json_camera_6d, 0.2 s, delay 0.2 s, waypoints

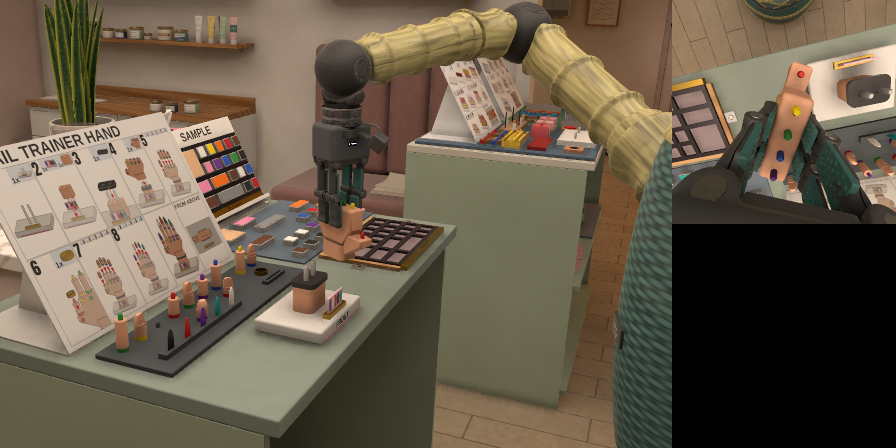R 6 -20 1189, -2 95 30, -79 17 -59, 28. Camera 481, 2 -95 -30
{"arm": {"position": [0.006, -0.020, 1.189], "rotation": [0.610, 0.249, -0.752, -0.792, 0.171, -0.585], "gripper": 0.028}}

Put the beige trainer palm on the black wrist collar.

{"arm": {"position": [-0.021, -0.048, 1.107], "rotation": [-0.009, 0.301, -0.953, -1.000, -0.019, 0.004], "gripper": 0.000}}
